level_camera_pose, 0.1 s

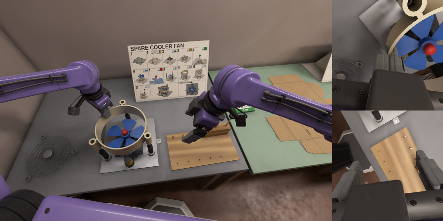R 74 426 249, -37 93 6, 18 0 98, 94. L -244 503 347, 0 100 1, 79 1 -61, 5. Base. Head 8 54. Camera 680, 0 81 59, 100 0 0
R519606312463593506518500598094 L439626337500600501579501439005 B500500500 E500500

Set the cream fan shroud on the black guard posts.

L439627337501600500579499439000
